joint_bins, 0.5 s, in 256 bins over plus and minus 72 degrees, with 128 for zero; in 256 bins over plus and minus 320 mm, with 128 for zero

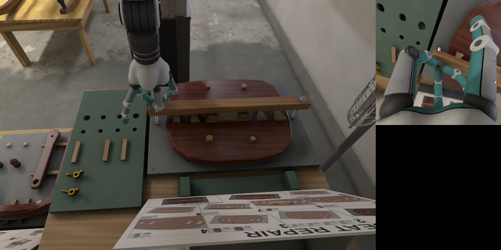R joints -1 41 119 -2 19 -56, 502 5 955, 2 -1 -100, 53 85 0, 18, tips 0 -17 133, 91 -29 145, 10 14 133, -10 14 133, -90 -29 144. Torso joints 868. Base. Camera 958 70 1435, -61 4 -79, 6 100 1

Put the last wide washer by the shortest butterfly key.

128 131 127 128 126 128 6 128 128 128 128 128 128 128 128 128 128 128 128 128 128 128 128 128 128 128
